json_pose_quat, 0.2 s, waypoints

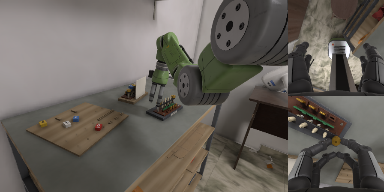R 228 -550 77, 12 0 -99, 3 100 0, 18, tips 19 -16 146, 18 18 146, -18 7 143, -18 -7 143. L 452 79 190, 0 0 -100, 0 -100 0, 126, tips 18 74 147, 18 -74 147, -18 -74 147, -18 74 147. Base. Camera 190 102 357, 13 -92 -37, -99 -16 6
{"right": {"position": [0.228, -0.550, 0.077], "rotation": [0.060, 0.016, 0.998, 0.001], "gripper": 0.018, "thumb": [0.019, -0.016, 0.146], "index": [0.018, 0.018, 0.146], "middle": [-0.018, 0.007, 0.143], "ring": [-0.018, -0.007, 0.143]}, "left": {"position": [0.452, 0.079, 0.190], "rotation": [0.000, -1.000, 0.000, 0.001], "gripper": 0.126, "thumb": [0.018, 0.074, 0.147], "index": [0.018, -0.074, 0.147], "middle": [-0.018, -0.074, 0.147], "ring": [-0.018, 0.074, 0.147]}, "base": [0.000, 0.000, 0.000]}

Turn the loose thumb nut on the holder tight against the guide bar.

{"right": {"position": [0.226, -0.543, 0.077], "rotation": [0.058, -0.187, 0.980, 0.013], "gripper": 0.020, "thumb": [0.019, -0.018, 0.146], "index": [0.018, 0.019, 0.147], "middle": [-0.018, 0.009, 0.143], "ring": [-0.018, -0.009, 0.143]}, "left": {"rotation": [0.000, -1.000, 0.000, 0.000]}, "base": [0.000, 0.000, 0.001]}
